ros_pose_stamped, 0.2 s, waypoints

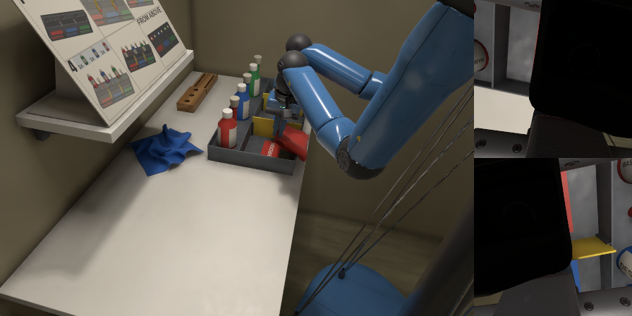R 480 -122 125, 4 13 -99, 93 34 9, 6. L 447 -33 125, 12 -7 -99, -93 -35 -8, 6. Base. Camera 67 769 704, 43 -66 -62, -82 -57 3
right_pose: {position: {x: 0.4804, y: -0.1219, z: 0.1252}, orientation: {x: -0.569, y: -0.820, z: -0.065, w: 0.018}}
right_gripper: {position: 0.0060}
left_pose: {position: {x: 0.4472, y: -0.0334, z: 0.1252}, orientation: {x: -0.818, y: 0.572, z: -0.067, w: 0.005}}
left_gripper: {position: 0.0061}
base: {forward: 0.0000, left: 0.0000, turn_left: 0.000}

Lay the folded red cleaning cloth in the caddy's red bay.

right_pose: {position: {x: 0.4969, y: -0.1105, z: 0.1152}, orientation: {x: -0.569, y: -0.819, z: -0.074, w: 0.011}}
right_gripper: {position: 0.0073}
left_pose: {position: {x: 0.4637, y: -0.0220, z: 0.1152}, orientation: {x: -0.817, y: 0.572, z: -0.073, w: 0.016}}
left_gripper: {position: 0.0049}
base: {forward: -0.0005, left: -0.0006, turn_left: -0.001}
